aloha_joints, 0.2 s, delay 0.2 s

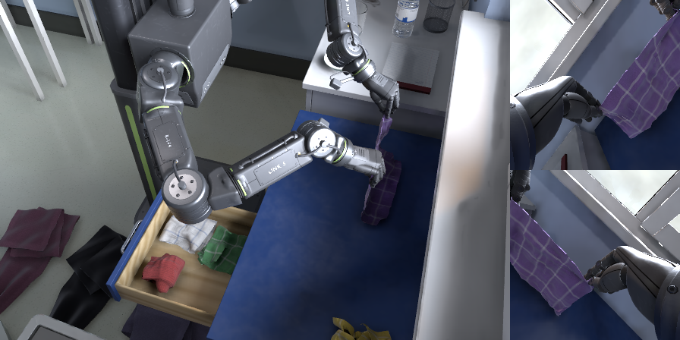R joints 74 58 -68 107 57 -55 41, 600 -208 298, 23 14 -96, 94 23 26, 0, tips 12 40 103, 22 40 105, 3 43 106, -10 38 102, -23 40 92. L joints 117 19 -121 101 52 -51 86, 599 7 298, 27 1 -96, -92 28 -26, 0, tips 12 -38 105, 17 -44 106, 3 -40 106, -11 -38 103, -23 -40 91. Torso joints 566. Base. Camera 606 -992 1217, -23 60 -77, 95 32 -3
[2.036, 0.340, -2.118, 1.763, 0.914, -0.882, 1.500, 0.00, 0.012, -0.038, 0.105, 0.017, -0.044, 0.106, 0.003, -0.040, 0.106, -0.011, -0.038, 0.103, -0.023, -0.040, 0.091, 1.284, 1.013, -1.180, 1.871, 0.990, -0.957, 0.707, 0.00, 0.012, 0.040, 0.103, 0.022, 0.040, 0.105, 0.003, 0.043, 0.106, -0.010, 0.038, 0.102, -0.023, 0.040, 0.092, 0.566, 0.000, 0.000, 0.000]

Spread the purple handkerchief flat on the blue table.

[1.957, 0.395, -2.148, 1.947, 0.693, -0.915, 1.668, 0.00, 0.015, -0.061, 0.095, 0.016, -0.027, 0.099, 0.004, -0.033, 0.102, -0.011, -0.038, 0.103, -0.023, -0.040, 0.091, 1.150, 1.116, -1.210, 2.065, 0.800, -0.925, 0.872, 0.00, 0.015, 0.057, 0.095, 0.017, 0.031, 0.100, 0.004, 0.035, 0.102, -0.010, 0.038, 0.102, -0.023, 0.041, 0.092, 0.566, 0.000, 0.000, 0.000]
